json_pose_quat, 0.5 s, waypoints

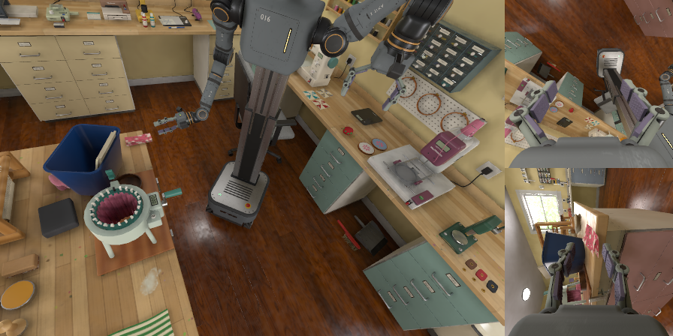R 291 -439 896, 70 -69 -21, -15 15 -98, 49. L 402 339 1443, 0 0 -100, 0 -100 0, 106. Camera 1027 166 1756, -64 -7 -77, -32 93 18
{"right": {"position": [0.291, -0.439, 0.896], "rotation": [0.243, -0.300, 0.717, -0.581], "gripper": 0.049}, "left": {"position": [0.402, 0.339, 1.443], "rotation": [0.001, 1.000, 0.000, 0.000], "gripper": 0.106}}

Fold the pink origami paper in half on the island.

{"right": {"position": [0.317, -0.465, 0.868], "rotation": [0.268, -0.276, 0.665, -0.640], "gripper": 0.046}, "left": {"position": [0.401, 0.339, 1.443]}}
